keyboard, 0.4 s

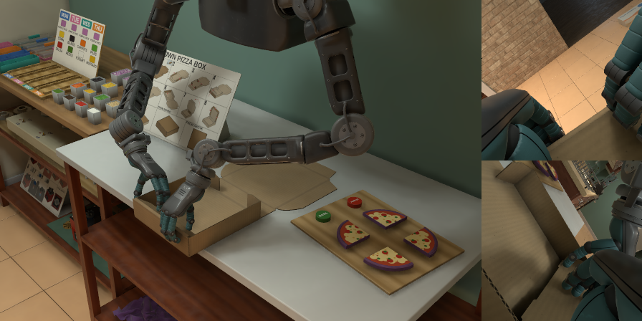R -247 875 1336, -11 92 -37, 80 -14 -58, 96, tips 15 -8 123, 21 104 125, 4 104 125, -13 105 121. L -163 890 1225, 0 100 1, 74 -1 67, 40, tips 15 -13 124, 21 -68 125, 4 -68 125, -12 -68 121. Base. Camera 1793, 0 49 87, 100 0 0

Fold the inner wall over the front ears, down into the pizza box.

R> x2 L> a1 f10 s2 x8 thumb 0 -7 0 index 0 2 0 middle 0 2 0 ring 0 3 0
